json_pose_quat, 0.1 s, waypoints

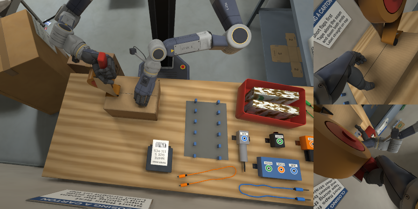R 550 -159 359, 92 37 -15, -40 86 -32, 0, tips 23 60 109, 21 41 78, 5 33 75, -8 28 73, -18 28 75. L 502 -58 164, 0 0 -100, -88 47 0, 76, tips 15 -2 124, 21 -92 125, 4 -92 125, -12 -94 122, -27 -95 107. Base. Camera 813 63 926, -32 -7 -94, -6 100 -5
{"right": {"position": [0.550, -0.159, 0.359], "rotation": [0.650, -0.265, 0.712, 0.015], "gripper": 0.000, "thumb": [0.023, 0.060, 0.109], "index": [0.021, 0.041, 0.078], "middle": [0.005, 0.033, 0.075], "ring": [-0.008, 0.028, 0.073], "little": [-0.018, 0.028, 0.075]}, "left": {"position": [0.502, -0.058, 0.164], "rotation": [0.001, -0.515, 0.857, -0.002], "gripper": 0.076, "thumb": [0.015, -0.002, 0.124], "index": [0.021, -0.092, 0.125], "middle": [0.004, -0.092, 0.125], "ring": [-0.012, -0.094, 0.122], "little": [-0.027, -0.095, 0.107]}, "base": [0.000, 0.000, 0.000]}

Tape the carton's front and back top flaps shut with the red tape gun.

{"right": {"position": [0.553, -0.156, 0.356], "rotation": [0.652, -0.266, 0.710, 0.013], "thumb": [0.028, 0.077, 0.096], "index": [0.020, 0.038, 0.073], "middle": [0.005, 0.034, 0.070], "ring": [-0.008, 0.028, 0.068], "little": [-0.016, 0.027, 0.072]}, "left": {"position": [0.497, -0.057, 0.179], "rotation": [0.000, -0.521, 0.854, -0.002], "gripper": 0.078, "thumb": [0.015, 0.000, 0.124], "index": [0.021, -0.093, 0.125], "middle": [0.004, -0.094, 0.126], "little": [-0.028, -0.095, 0.106]}}
